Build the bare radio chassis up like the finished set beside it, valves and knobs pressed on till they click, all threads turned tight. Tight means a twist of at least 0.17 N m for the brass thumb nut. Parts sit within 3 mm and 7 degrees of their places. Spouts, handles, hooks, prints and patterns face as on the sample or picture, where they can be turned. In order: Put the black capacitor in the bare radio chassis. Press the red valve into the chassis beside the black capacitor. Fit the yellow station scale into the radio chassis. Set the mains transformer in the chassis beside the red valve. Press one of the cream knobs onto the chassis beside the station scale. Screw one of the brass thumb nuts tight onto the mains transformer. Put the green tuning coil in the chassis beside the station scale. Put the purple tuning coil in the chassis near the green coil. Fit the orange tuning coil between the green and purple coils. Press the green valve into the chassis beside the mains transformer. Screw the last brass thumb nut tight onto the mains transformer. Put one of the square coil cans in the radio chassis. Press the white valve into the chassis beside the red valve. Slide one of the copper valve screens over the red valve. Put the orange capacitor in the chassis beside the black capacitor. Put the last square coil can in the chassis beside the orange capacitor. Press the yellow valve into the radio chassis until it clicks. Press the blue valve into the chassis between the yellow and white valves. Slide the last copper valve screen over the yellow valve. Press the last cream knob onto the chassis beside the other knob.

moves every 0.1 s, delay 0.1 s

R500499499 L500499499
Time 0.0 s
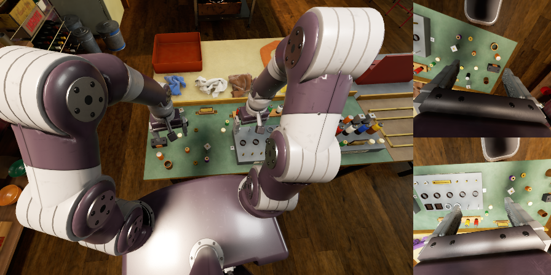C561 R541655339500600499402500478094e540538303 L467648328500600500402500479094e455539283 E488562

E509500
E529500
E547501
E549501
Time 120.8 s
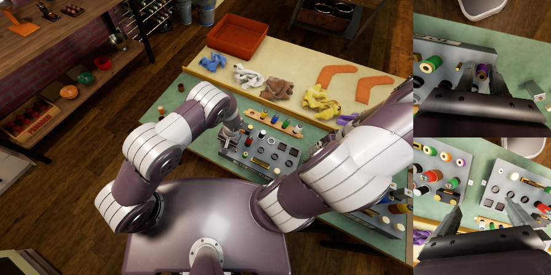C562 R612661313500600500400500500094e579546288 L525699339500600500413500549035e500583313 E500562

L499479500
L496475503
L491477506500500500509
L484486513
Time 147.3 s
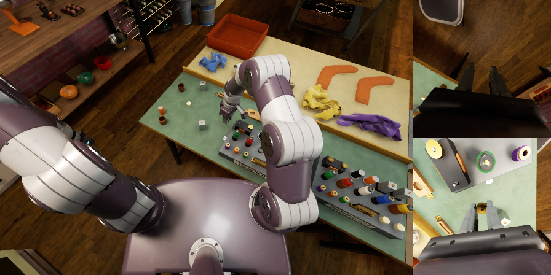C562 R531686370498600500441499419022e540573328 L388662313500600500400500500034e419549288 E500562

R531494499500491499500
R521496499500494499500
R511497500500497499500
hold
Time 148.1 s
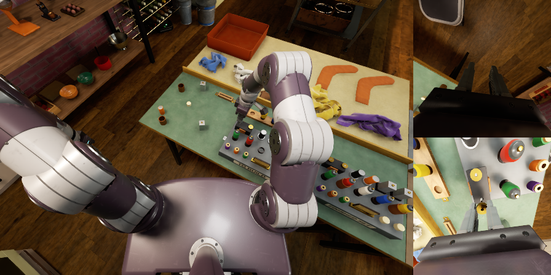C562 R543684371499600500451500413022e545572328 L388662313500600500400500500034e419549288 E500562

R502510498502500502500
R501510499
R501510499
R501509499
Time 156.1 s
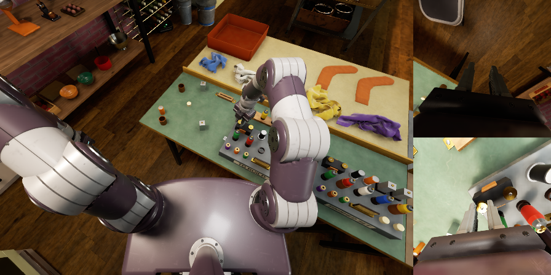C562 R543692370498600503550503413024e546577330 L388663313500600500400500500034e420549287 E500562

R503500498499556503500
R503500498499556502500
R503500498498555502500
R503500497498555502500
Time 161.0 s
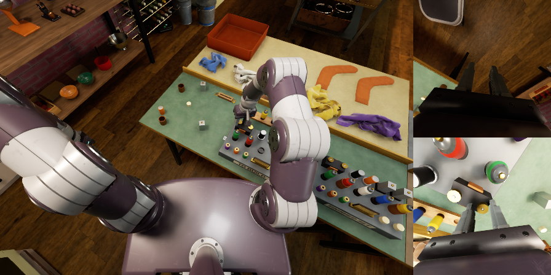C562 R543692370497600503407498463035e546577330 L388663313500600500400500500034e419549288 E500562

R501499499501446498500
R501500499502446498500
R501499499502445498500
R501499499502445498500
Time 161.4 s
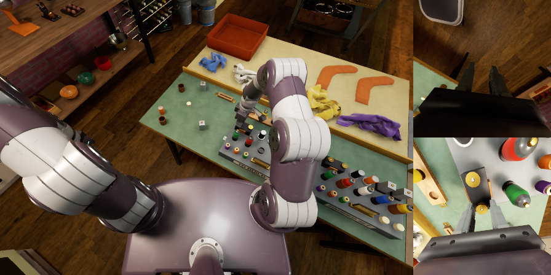C562 R543693370497600502465501406035e546577330 L388663313500600500400500500034e419549288 E500562

R500499499502446498500
R500499499502446498500
R501499499502446498500
R501500499502446498500
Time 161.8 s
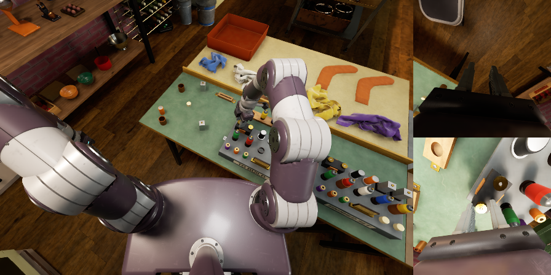C562 R543692370497600503545504411035e546577329 L388663313500600500400500500034e419549288 E500562

R501500499502445498500
R501499499502445498500
R501499499501458498500
R501499499500480499500
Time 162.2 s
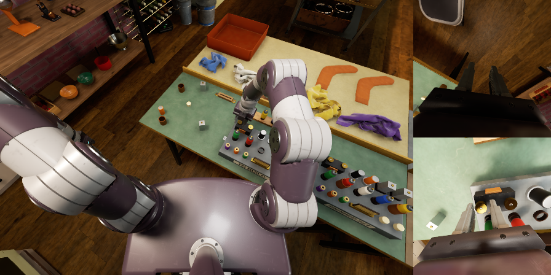C562 R543692370497600503596503472035e546578329 L388663313500600500400500500034e419549288 E500562

hold
hold
R500500499501501500466
hold
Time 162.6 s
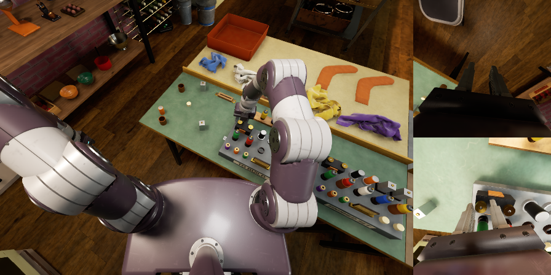C562 R543692370498600502598503481035e546578329 L388663313500600500400500500034e419549288 E500562

R501499499500500500500
hold
R502499498499512501500
R502499498499535502500
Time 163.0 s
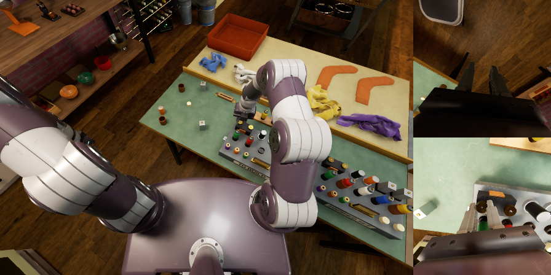C562 R543693370498600503598503479023e546578329 L388663313500600500400500500034e420549287 E500562

R502499498499550502500
R502499498499555502500
R502499498498555502500
R502499498498555503500
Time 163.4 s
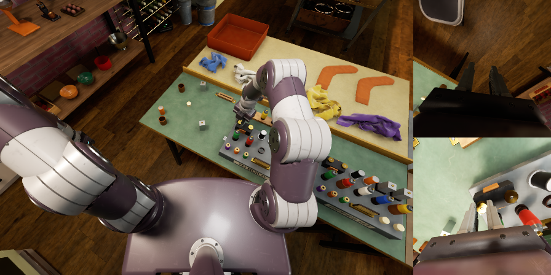C562 R543693370498600503559504419022e546578329 L388663313500600500400500500034e420549287 E500562

R503499498499556503500
R503499498499556502500
R503499497498555502500
R503499497498555502500
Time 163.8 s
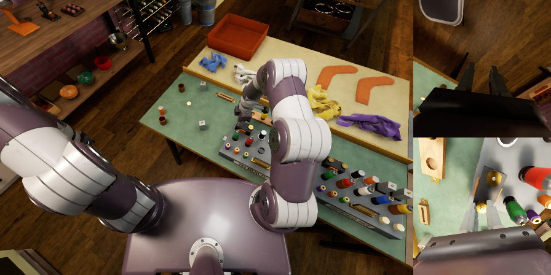C562 R543693370497600504480503402022e546577329 L388663313500600500400500500034e420549287 E500562

R503499497497556502500
R503499497497556503500
R502499497498555503500
R502499497498555502500
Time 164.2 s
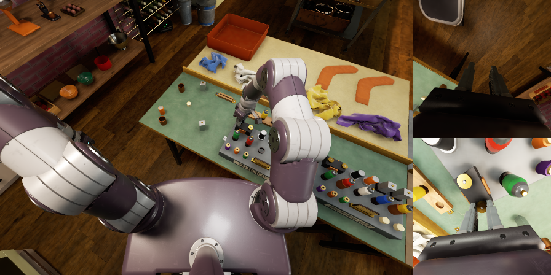C562 R543693371497600504414500449022e546577329 L388663313500600500400500500034e420549287 E500562

R502499497497556503500
R502499497498555504500
R502499497498556503500
R502499497498556503500
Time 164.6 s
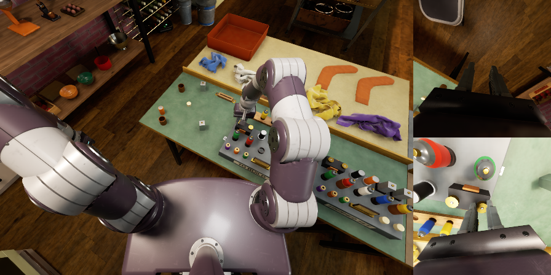C562 R543693370498600504404497529022e546577330 L388663313500600500400500500034e420549287 E500562

R502499497498555504500
R502499497499555504500
R502499497499555503500
R502499497499555503500
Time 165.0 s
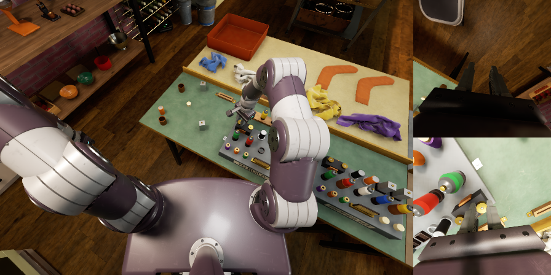C562 R543693370498600503457496590022e546577330 L388663313500600500400500500034e419549287 E500562

R502499497498556503500
R502499497498556503500
R502499497498555502500
R502499498498555502500
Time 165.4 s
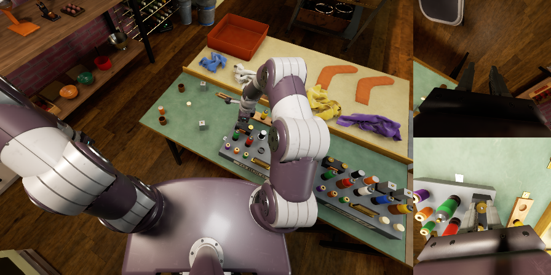C562 R543693370497600503538498592022e546577330 L388663313500600500400500500034e419549287 E500562

R502499498498556502500
R502499498498556502500
R502499498498543502500
R502499498499521502500
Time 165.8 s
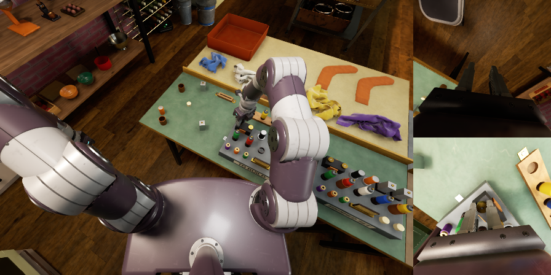C562 R543693370498600503593501536022e546577330 L388663313500600500400500500034e420549287 E500562

hold
hold
R502499498499500500512
hold
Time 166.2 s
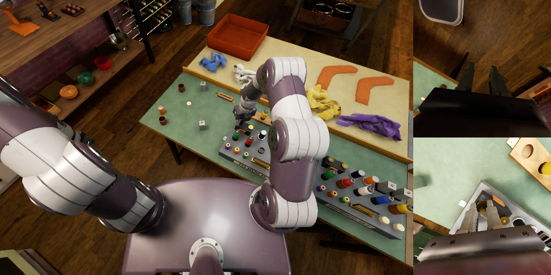C562 R543693370498600503596501526022e546577330 L388663313500600500400500500034e420549287 E500562

hold
hold
R500500499500497500500
R500500499501477500500
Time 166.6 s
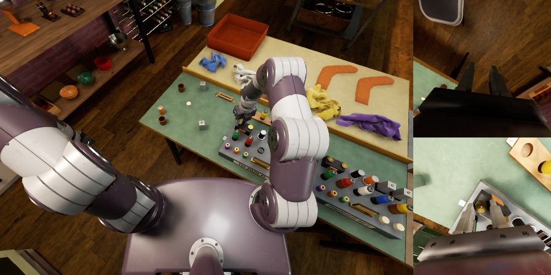C562 R543693370498600502596501527034e546577330 L388663313500600500400500500034e419549288 E500562

R500499499501456499500
R501499499502447498500
R501499499502446498500
R501499499501446498500
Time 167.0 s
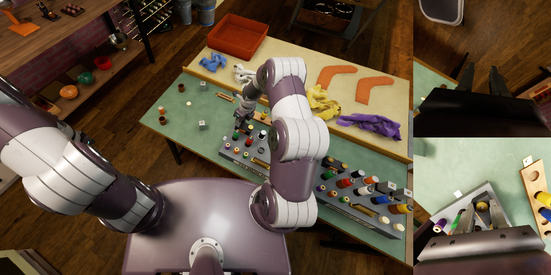C562 R543693370498600503561499579034e546577330 L388663313500600500400500500034e419549288 E500562

R501499500501445498500
R501499499502445498500
R501499499502445498500
R500499499501445498500e500499503 Le500501500
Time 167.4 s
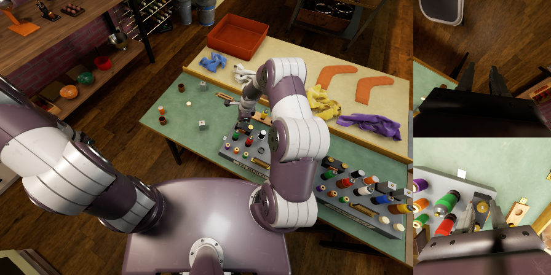C562 R543693370498600503482496598034e546577330 L388663313500600500400500500034e419549288 E500562

R500499499501446498500
R501500499501446498500
R501500499502446498500
R501499499502445498500
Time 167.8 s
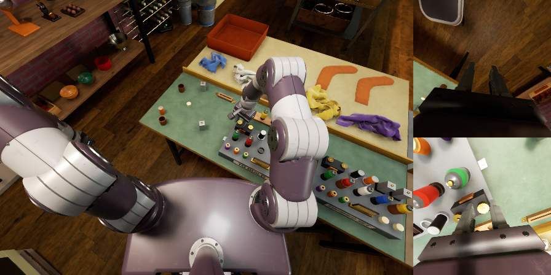C562 R543693370498600503415496553034e546577330 L388663313500600500400500500034e419550287 E500562

R501499499501445498500
R500499499501446498500
R500499499502446498500
R501499499502445498500
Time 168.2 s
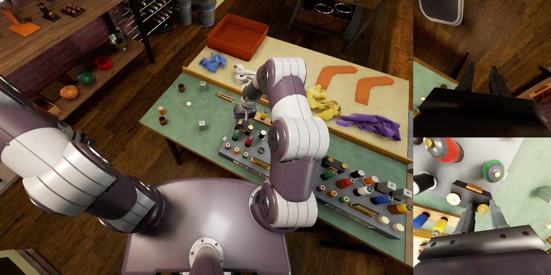C562 R543693370497600503404498473034e546577330 L388663313500600500400500500034e419550288 E500562

R501499499501445498500
R501499499501446498500
R501500499502445498500
R501500499502445498500
